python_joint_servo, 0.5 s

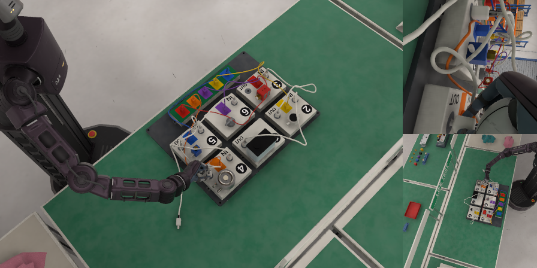R joints 47 39 -57 53 129 -41 -143, 630 -209 60, 76 12 -64, -8 99 8, 4, tips 10 27 104, 13 50 106, 6 38 53, -8 36 47, -18 35 43. Torso joints 736. Base. Camera 754 -737 1486, -10 43 -90, 99 13 -5
arm.servo_j([0.823, 0.676, -0.997, 0.920, 2.248, -0.713, -2.494])
arm.gripper.move(0.004)
arm.move_thumb(0.010, 0.027, 0.104)
arm.move_index(0.013, 0.050, 0.106)
arm.move_middle(0.006, 0.038, 0.053)
arm.move_ring(-0.008, 0.036, 0.047)
arm.move_little(-0.018, 0.035, 0.043)
torso.move(0.736)
base.move(0.000, 0.000, 0.000)

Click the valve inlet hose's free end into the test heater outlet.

arm.servo_j([0.824, 0.672, -0.999, 0.908, 2.241, -0.718, -2.491])
arm.gripper.move(0.000)
arm.move_thumb(0.011, 0.031, 0.102)
arm.move_index(0.014, 0.045, 0.104)
arm.move_ring(-0.009, 0.037, 0.047)
